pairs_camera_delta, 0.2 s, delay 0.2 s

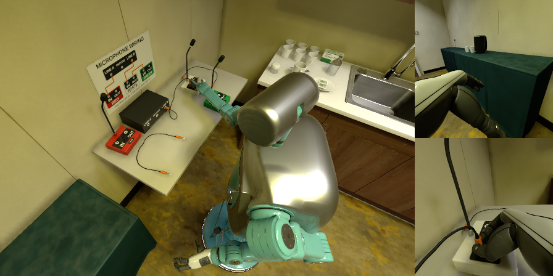R -115 -379 1411, -72 2 70, 47 -73 50, 7, tips 19 31 124, 16 60 126, 7 45 63. L -88 485 864, -54 12 83, 73 -41 54, 96, tips 15 12 123, 21 -106 124, 4 -106 125. Base. Camera 960, 6 -60 -80

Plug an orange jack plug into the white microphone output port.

R: position x=+14 y=+1 z=-12 rotation rx=+0.1 ry=-0.1 rz=+0.0 grip=+16 thumb thumb_x=-3 thumb_y=-10 thumb_z=+0 index index_x=-1 index_y=+14 index_z=-1 middle middle_x=+0 middle_y=-2 middle_z=+10 | L: position x=+0 y=+0 z=+0 index index_x=+0 index_y=+0 index_z=+0 middle middle_x=+0 middle_y=+0 middle_z=+0 | base forward=+0 left=+0 turn_left=+0.0
